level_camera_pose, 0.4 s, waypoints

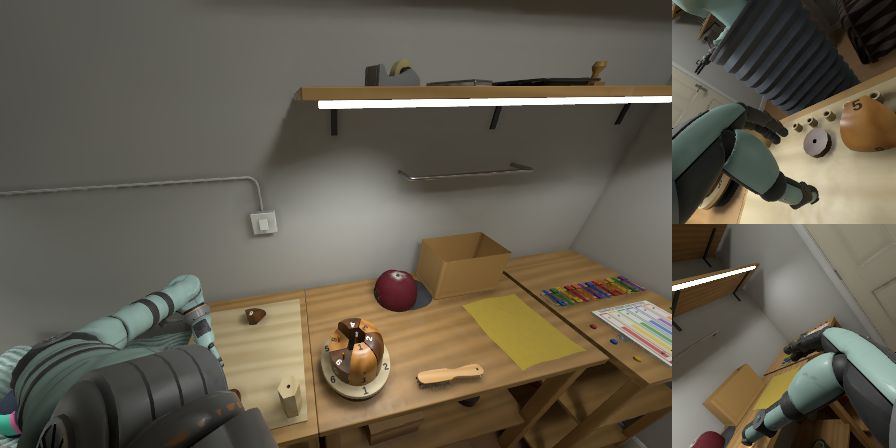R 421 463 -69, -25 2 97, 97 -6 25, 81, tips 13 -10 103, 18 89 104, 3 90 105. L -351 624 368, 10 99 -8, -69 13 71, 62, tips 13 -2 104, 18 -77 105, 4 -77 105. Base. Head 46 28. Camera 1539, -1 48 88, 100 1 0
R605616233475502597597494525081t500500500i500500500m500500500 L412656342510599492431513571062t500500500i500500500m500500500 B500500500 E500500

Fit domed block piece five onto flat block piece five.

L401663323504599486475515596062t500499500
